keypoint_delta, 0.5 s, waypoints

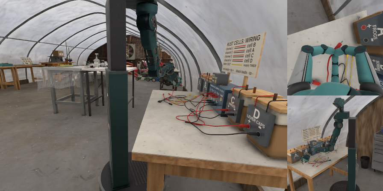R 355 250 1399, 67 74 10, 44 -29 -85, 2, tips 0 -11 137, 5 3 133, -9 5 137. Base. Camera 327, 1 25 97, 100 -2 0

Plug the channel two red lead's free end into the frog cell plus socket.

R607506515517490453503494457t500507495i494497496m510494492
